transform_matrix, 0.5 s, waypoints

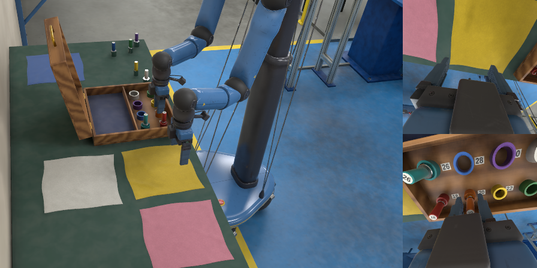R 434 81 58, 0 0 -100, 0 -100 0, 36. L 466 435 132, 0 0 -100, 0 -100 0, 94. Base. Camera 893 1482 1162, -33 -69 -64, -93 34 11
right matrix: 1.000 -0.002 -0.001 0.434 -0.002 -1.000 0.000 0.081 -0.001 0.000 -1.000 0.058; gripper: 0.036
left matrix: 1.000 0.000 -0.001 0.466 0.000 -1.000 0.000 0.435 -0.001 0.000 -1.000 0.132; gripper: 0.094
base: 0.000 0.000 0.000

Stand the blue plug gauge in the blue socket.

right matrix: 1.000 -0.002 -0.001 0.434 -0.002 -1.000 -0.001 0.076 -0.001 0.001 -1.000 0.105; gripper: 0.040
left matrix: 1.000 0.000 0.000 0.467 0.000 -1.000 0.000 0.435 0.000 0.000 -1.000 0.132
